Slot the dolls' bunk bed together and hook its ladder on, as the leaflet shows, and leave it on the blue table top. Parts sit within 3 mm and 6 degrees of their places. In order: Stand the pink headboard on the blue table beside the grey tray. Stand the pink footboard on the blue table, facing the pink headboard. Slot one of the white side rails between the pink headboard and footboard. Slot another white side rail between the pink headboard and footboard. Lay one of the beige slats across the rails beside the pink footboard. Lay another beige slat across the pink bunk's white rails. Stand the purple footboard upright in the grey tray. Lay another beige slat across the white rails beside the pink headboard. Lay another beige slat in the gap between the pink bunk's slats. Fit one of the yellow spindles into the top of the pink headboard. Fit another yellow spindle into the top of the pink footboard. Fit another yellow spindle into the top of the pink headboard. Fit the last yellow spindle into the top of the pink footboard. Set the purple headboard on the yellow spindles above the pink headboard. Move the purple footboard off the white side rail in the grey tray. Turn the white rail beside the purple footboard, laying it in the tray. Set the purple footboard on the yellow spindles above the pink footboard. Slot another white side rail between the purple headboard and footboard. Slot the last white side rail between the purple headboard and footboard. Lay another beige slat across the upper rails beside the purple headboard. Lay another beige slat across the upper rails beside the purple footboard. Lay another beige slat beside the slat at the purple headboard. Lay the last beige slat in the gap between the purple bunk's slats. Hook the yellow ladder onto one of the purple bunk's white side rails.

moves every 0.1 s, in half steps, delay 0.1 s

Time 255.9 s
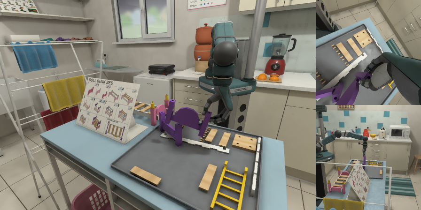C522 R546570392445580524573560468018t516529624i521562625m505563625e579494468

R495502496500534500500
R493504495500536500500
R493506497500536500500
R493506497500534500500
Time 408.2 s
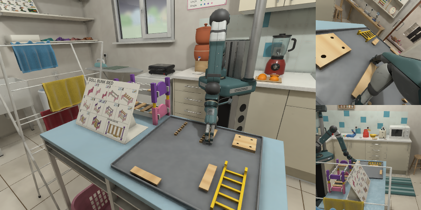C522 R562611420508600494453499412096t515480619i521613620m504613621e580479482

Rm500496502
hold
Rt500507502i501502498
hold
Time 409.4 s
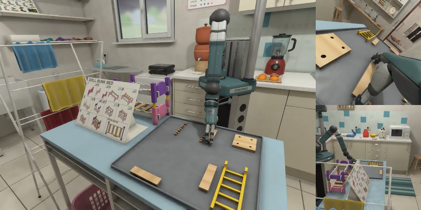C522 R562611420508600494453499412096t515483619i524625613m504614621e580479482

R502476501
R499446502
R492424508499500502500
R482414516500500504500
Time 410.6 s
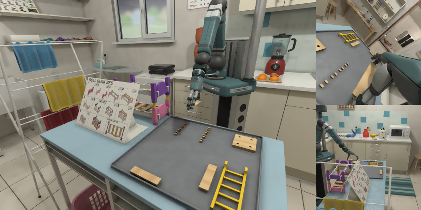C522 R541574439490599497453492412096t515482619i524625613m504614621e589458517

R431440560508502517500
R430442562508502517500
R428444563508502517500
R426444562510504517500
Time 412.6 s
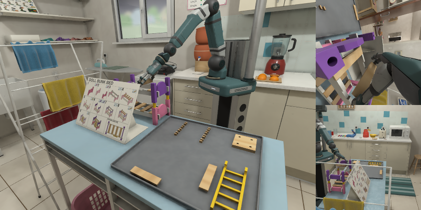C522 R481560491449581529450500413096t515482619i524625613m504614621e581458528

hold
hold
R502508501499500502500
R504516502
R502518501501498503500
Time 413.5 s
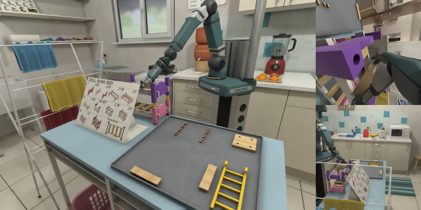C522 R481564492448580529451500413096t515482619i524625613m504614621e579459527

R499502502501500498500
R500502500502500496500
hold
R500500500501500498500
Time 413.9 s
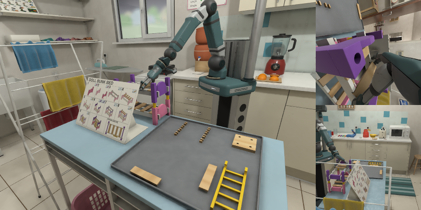C522 R481565492450581530451501413096t515482619i524625613m504614621e578459527

R500502500501500498500
R500502500502500496500
hold
R501502498501500498500
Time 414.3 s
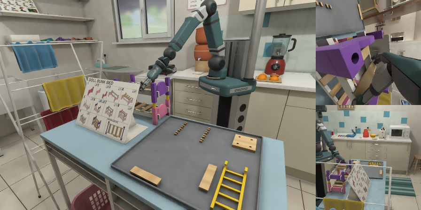C522 R481565492451582531451503413096t515482619i524625613m504614621e578459527

R499504497
R499506497
R499508497
R500510500
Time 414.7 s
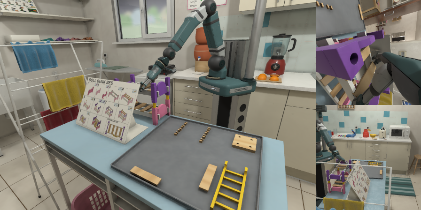C522 R481566492452582531451504413096t514482619i524625613m504614621e577459527

R500508500
hold
hold
hold
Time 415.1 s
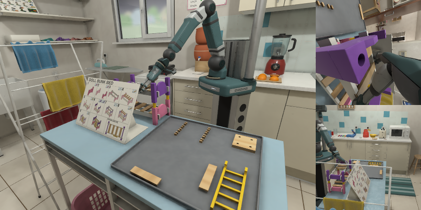C522 R481567492452582531451504413096t514482619i524625613m504613621e576460526

Rt500503501i500502499m500497501
Rt500499500i499500500m500499500
Ri500498502m500501500
Ri500496503
Rt499501500
hold
Rt500501500m500499500
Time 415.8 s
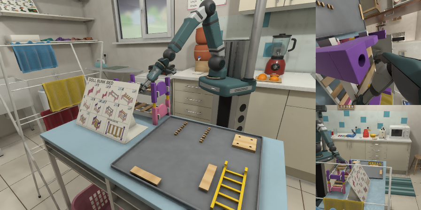C522 R481567492452582531451504413096t513481618i524623615m504615621e576460526

Rt501501500
R500484500
R500460500t501501500
R502440496498500499500
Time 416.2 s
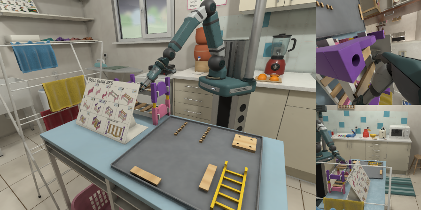C522 R481565492452582531451504413096t514481618i524623615m504615621e577459527

R504430491m500499500
R513438469495498496500
R525450441492496492500
R534466421491494492500t500501501m500498500
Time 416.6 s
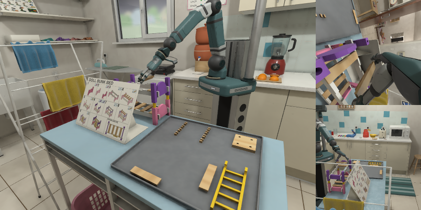C522 R484550485454585527452502412096t514481618i524622615m504615621e587457530

R538480410489492491500
R541494404489492489500
R542504402488494488500t498502501
R542514401488494488500t498502500
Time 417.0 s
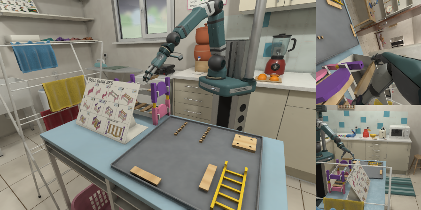C522 R492548465460590518457498410096t514481618i524622615m504614621e587457527

R544520401489494489500t497502500
R543526403490494487500t499502500
R543530403490496487500
R542534402490496487500
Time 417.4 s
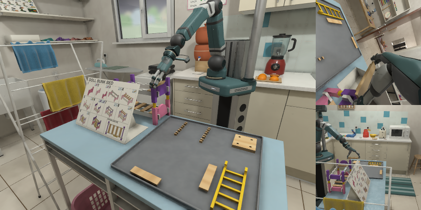C522 R500552447466593511460496409096t512481618i524622615m504614620e583459521

R543538405491496490500
R542540407492496488500t501502500
R541540409492498488500t501503500
R541544409492500488500
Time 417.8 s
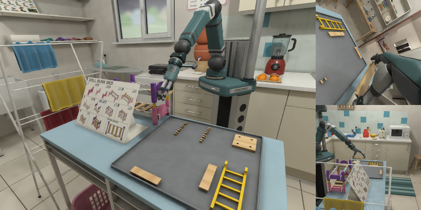C522 R509560427475597505462495408096t513482618i524622615m504614620e578463510

R541546409492500488500t500503501
R539546408494500489500t500503501
R538546410494500489500t499503501
R539548412494500489500t497504501
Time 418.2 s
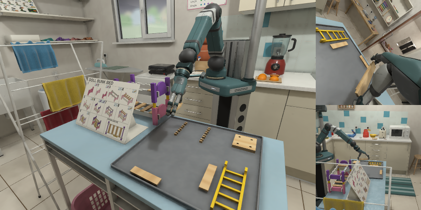C522 R517570407484599501461495408096t514484618i524622615m504615620e574470497

R539550412494502489500m501497501
R539550412494502489500t497504502
R538550412497502488500t498505502m500496502
R537550414497504488500m500495502
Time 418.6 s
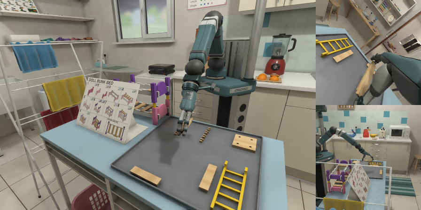C522 R525581388493600498460496409096t511484618i524622615m505616620e572480484

R537550414494504489500
R538552412494504489500t500505501
R537552414497504488500m500494501
R533552423498504490500
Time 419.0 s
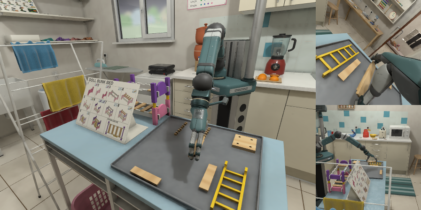C522 R533592369502600497456498410096t510485619i524622615m504616621e572495471

R528554434497504492500m500493501
R519552456496504494500
R509544480t500506502
R502528496m500493502
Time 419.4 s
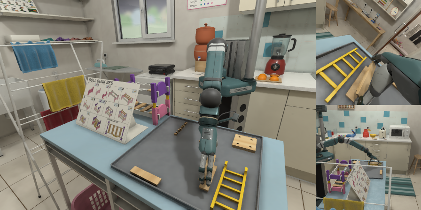C522 R539603357508600496454500411096t511485618i524622615m504615620e573512462

hold
Rt500507502
Rm500492502
hold
R498486504
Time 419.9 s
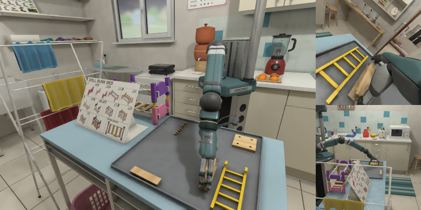C522 R539605356508600495454499411096t511485618i524622615m504615621e573514461

R494468508499500502500t500508502
R483456525500498504500
R470454546501496509500m500492502
R457448560499496513500m500491502
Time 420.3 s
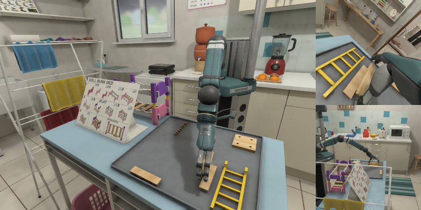C522 R536598360505600495455498411096t511485618i524622615m504615621e572509463

R451444570499498513500
R449442574501498513500t499507502
R446442575501496513500
R446442575503498514500m500490502
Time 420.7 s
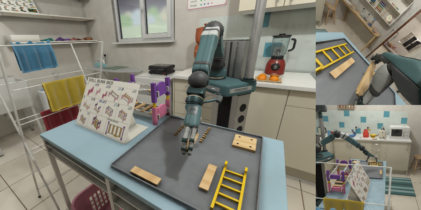C522 R525586375495600493457492410096t511485618i524622615m504615621e571493473

R446442575503498514500
R447442573503498514500t499506502
R444442574502498516500t499506501m501490502
R444444574504500515500
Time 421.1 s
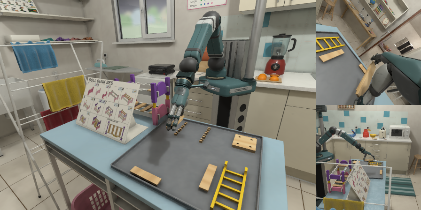C522 R512571394482598494460487409096t510484618i524622615m504614621e570478488

R446444575504500515500t499506501
R446446577504500515500
R445446579504502515500
R445448579504502515500
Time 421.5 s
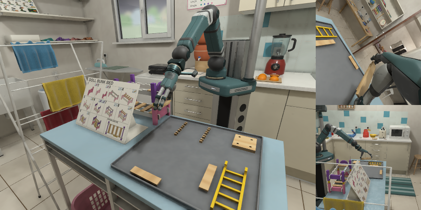C522 R502561408472596496462485409096t510484618i524622615m504614621e571471497

R447452579506502516500t499505501
R445454583506502516500
R444456585508502517500
R444460585508502517500
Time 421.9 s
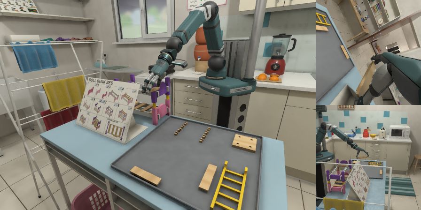C522 R490550425461592500462484409096t510484618i524622615m504614621e573465508

R446462586508504517500
R446466590508504517500
R446472592510506517500
R447478595510506517500
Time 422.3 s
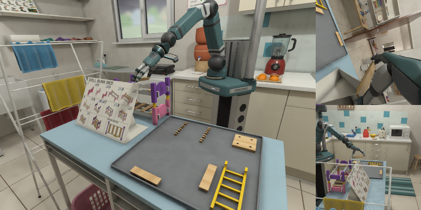C522 R479542444449586507462485409096t510484618i524622615m504614621e576462516

R448484595513506516500
R450490596513506516500
R453500600513508516500m500490502
R455512600513508514500t499504501
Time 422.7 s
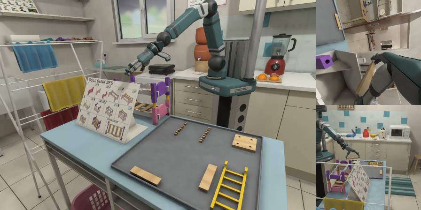C522 R468539465440578516459488409096t510484618i524622615m504614621e577460522

R460524600513508514500
R465536598513508514500
R470546596514508513500
R473554595513508510500
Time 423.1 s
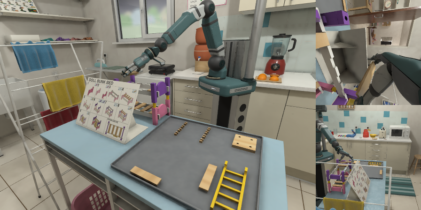C522 R459546488433568529455493411096t510484618i524622615m504614621e574461526

R474558591513508510500m499490501
R477552586513508510500
R480546576511508509500
R485542555508506506500
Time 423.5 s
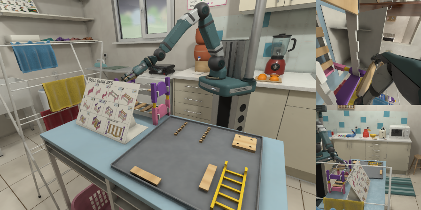C522 R454556505430561538450497413096t510484618i524622615m503614620e568463528

R492536529m501491502
R497522512
hold
hold
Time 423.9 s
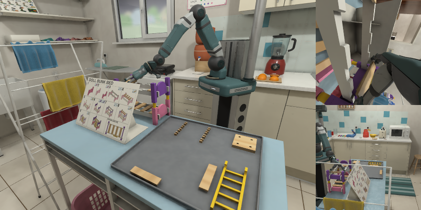C522 R453562510430559541449498414096t511484618i524622615m504614620e562465528

hold
R498508499502500501500m501491502
R500516500501498503500
R500516500
R502512501
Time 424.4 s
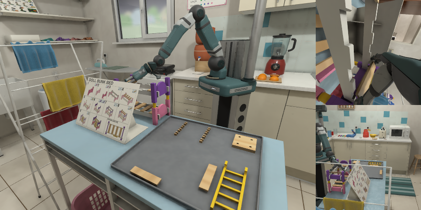C522 R453564510429558541449498414096t511484618i524622615m504614620e560466528

R501508503501500498500
R503504503
R501502503502500496500m500491503
hold
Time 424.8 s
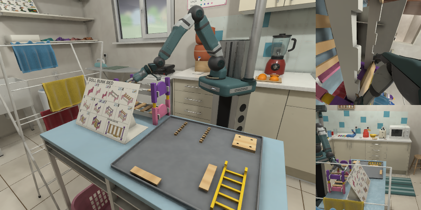C522 R453566511430558541449499414096t510484618i524623615m505614620e560466528

R500502500501500498500
R500502500502500496500i501499500
hold
Ri502499500
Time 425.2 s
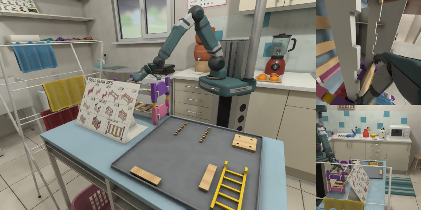C522 R453566511431560541449501414096t510484618i523623614m505614621e560466528

R500502500502500496500m500491501
Ri502499501
R502502501502500496500i502499501m499491501
hold
